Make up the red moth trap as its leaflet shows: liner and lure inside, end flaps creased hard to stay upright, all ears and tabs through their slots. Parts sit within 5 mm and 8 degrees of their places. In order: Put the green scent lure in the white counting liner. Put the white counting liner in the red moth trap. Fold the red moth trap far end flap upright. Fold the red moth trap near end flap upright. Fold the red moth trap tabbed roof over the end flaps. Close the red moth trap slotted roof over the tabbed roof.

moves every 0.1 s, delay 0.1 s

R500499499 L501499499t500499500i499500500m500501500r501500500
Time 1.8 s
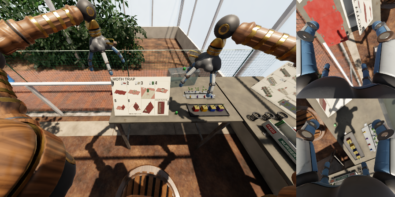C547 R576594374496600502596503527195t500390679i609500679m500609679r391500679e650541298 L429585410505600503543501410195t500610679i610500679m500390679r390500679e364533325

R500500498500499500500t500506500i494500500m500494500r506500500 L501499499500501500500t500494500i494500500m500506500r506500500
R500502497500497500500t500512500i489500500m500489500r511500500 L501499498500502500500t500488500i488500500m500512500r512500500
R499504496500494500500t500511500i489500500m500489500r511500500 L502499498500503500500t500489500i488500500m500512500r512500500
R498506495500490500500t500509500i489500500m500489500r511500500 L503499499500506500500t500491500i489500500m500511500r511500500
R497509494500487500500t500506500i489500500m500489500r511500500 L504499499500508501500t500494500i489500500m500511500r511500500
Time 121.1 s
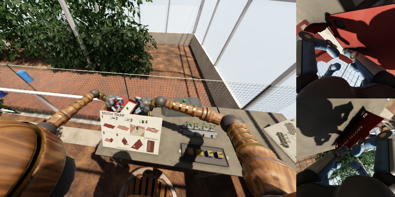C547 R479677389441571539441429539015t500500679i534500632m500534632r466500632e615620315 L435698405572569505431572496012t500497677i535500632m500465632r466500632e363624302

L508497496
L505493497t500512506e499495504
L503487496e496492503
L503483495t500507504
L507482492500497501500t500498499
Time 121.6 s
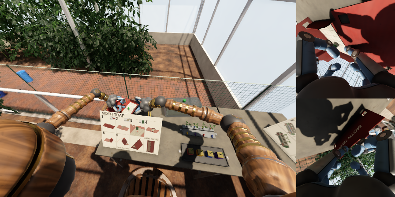C547 R479677389441571539441429539015t500500679i534500632m500534632r466500632e615620315 L439694403572570504431572495023t500508683i535500632m500465632r466500632e361623301

L511485489500494503500t500491496
L517489486499490505500t500492496
L522493484499487506500t500494497e490491491
L525495484499487505500e491490494
R501500499 L524496485499488505500
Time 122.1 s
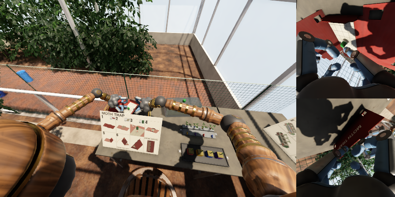C547 R479677389441571539441429539015t500500679i534500632m500534632r466500632e615620315 L446688398565575514427567484017t500502680i535500632m500465632r466500632e356619295

L519496488499490504500
L513497491499493503500
L506498495500497501500
hold
hold
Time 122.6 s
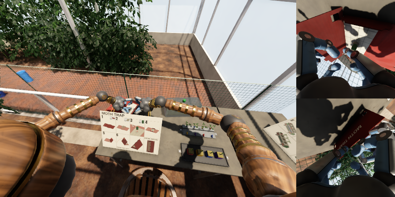C547 R479677389441571539441429539015t500500679i534500632m500534632r466500632e614620315 L454687393557579522427561471015t500501679i535500632m500465632r466500632e353616294

L501499499
L501500498
R504501497 L500502495
R507504495 L499504492500501500500
R508506493500499500500 L499508492500502500500
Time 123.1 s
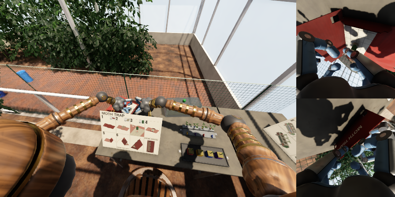C547 R480678388441571539441429539015t500500679i534500632m500534632r466500632e615621315 L454688392558579522427562472015t500501679i535500632m500465632r466500632e353616293

R506508491500498500500 L500511493
R500508488500496500500 L501513497e503503503
R493507485500493499500 L501512500e504503505
R490506486499492499500 L500509501
R490505488499494499500 L500506501
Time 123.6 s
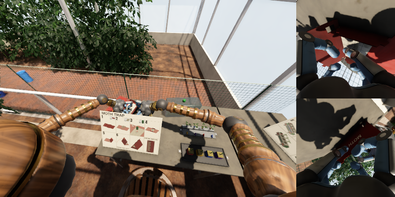C547 R479682382438571534438430534015t500500679i534500632m500534632r466500632e617621313 L454694390558579521426562473015t500501679i535500632m500465632r466500632e353618292

R495502492500496500500 L499502503
R499500495500498500500 L498499504
L498498504
L497499504
L497499504
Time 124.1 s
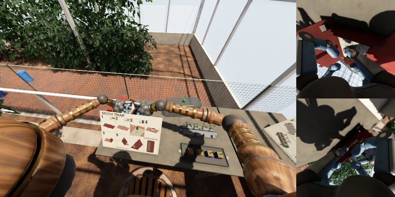C547 R477683379437572531436430531015t500500679i534500632m500534632r466500632e616620315 L453696393558579521426562473015t500501679i535500632m500465632r466500632e355619293

L498499503
L500498500
L501496497
L502494495
L502491493
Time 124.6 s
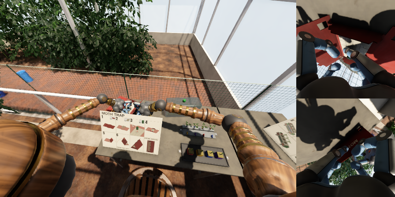C547 R477683379437572530436430531015t500500679i534500632m500534632r466500632e616619315 L452695393558579521426562473015t500500679i535500632m500465632r466500632e354619293

L501486494500501500500
L499482496500502500500
L493485503500508498500
L486489510500516496500
L482493517500521495500
